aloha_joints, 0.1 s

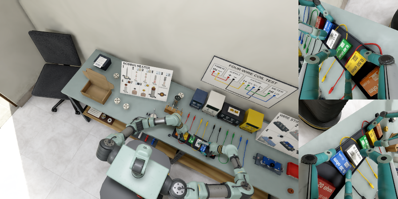R joints 84 67 -114 89 149 -61 -14, 451 -331 37, 2 61 -79, 88 37 30, 70, tips 0 -43 146, 36 21 146, -37 23 146. L joints 47 -2 -56 82 84 -90 59, 471 -194 38, 0 -61 -79, -87 39 -30, 70, tips 0 43 147, 36 -21 147, -39 -23 147. Torso joints 368. Base. Camera -57 -56 1442, 42 18 -89, 47 -88 5
[0.824, -0.034, -0.977, 1.430, 1.459, -1.573, 1.022, 0.49, 0.000, 0.043, 0.147, 0.036, -0.021, 0.147, -0.039, -0.023, 0.147, 1.472, 1.164, -1.988, 1.551, 2.600, -1.067, -0.243, 0.49, 0.000, -0.043, 0.146, 0.036, 0.021, 0.146, -0.037, 0.023, 0.146, 0.368, 0.000, 0.000, 0.000]

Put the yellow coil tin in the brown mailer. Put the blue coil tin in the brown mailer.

[0.825, -0.034, -0.977, 1.430, 1.459, -1.573, 1.022, 0.28, 0.000, 0.026, 0.143, 0.018, -0.010, 0.141, -0.018, -0.011, 0.141, 1.471, 1.164, -1.988, 1.551, 2.600, -1.064, -0.246, 0.11, 0.000, -0.018, 0.139, 0.007, 0.004, 0.134, -0.007, 0.004, 0.134, 0.368, 0.000, 0.000, 0.000]
